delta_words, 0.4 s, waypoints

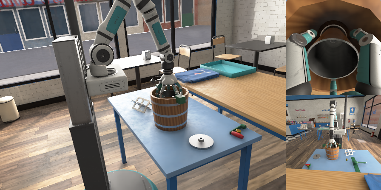R 116 504 1202, 0 100 -1, 65 1 76, 136, tips 0 -76 147, 72 -23 147, 45 61 147, -45 62 147, -72 -24 147. Base. Camera 1412, -4 37 93, 100 10 0

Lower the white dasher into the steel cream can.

R left 2 up 56 away 8 tipaway 1 ccw 1 tipright 2 close 14t500511500i492502500m496494500r504494500l508503500 B500500500
